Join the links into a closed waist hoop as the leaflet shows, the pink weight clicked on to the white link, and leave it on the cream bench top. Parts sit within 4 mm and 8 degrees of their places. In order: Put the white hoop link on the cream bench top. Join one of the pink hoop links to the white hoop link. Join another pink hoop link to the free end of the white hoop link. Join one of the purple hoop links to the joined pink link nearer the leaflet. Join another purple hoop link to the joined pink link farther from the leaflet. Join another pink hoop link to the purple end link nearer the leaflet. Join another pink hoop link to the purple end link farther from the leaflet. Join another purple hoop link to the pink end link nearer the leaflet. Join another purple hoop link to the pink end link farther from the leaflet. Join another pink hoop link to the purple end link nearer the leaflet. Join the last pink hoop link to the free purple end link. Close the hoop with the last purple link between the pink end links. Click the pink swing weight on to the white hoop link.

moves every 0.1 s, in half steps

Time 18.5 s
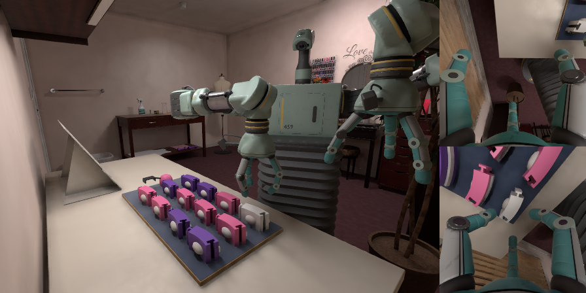C513 R524559384500600500574500567063t500460646i534520647m466520647e474505433 L576531348500600500407500536142t500582647i571459647m429459647e642479373

hold
hold
hold
hold
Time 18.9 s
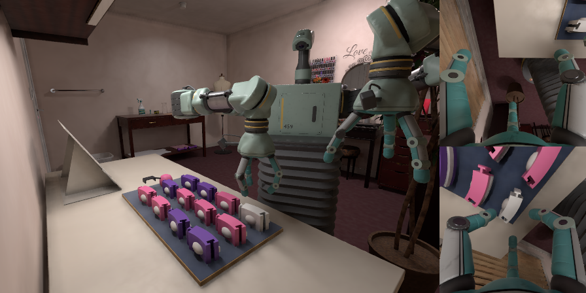C513 R524559384500600500574500567063t500460646i534520647m466520647e474505433 L576531348500600500407500536142t500582647i571459647m429459647e641479374

hold
hold
R504510503
R506528503
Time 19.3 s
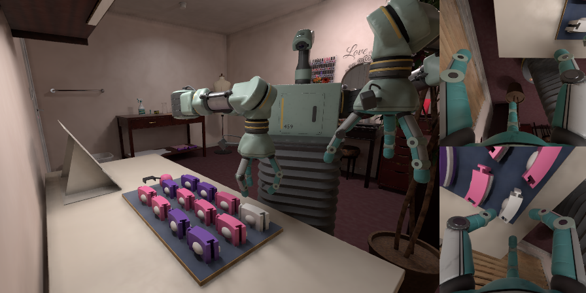C513 R524560384500600500574500567063t500460646i534520647m466520647e474505433 L576531349500600500407500536142t500582647i571459647m429459647e641479374

R506558503
R504574501
R502570502
R502552502
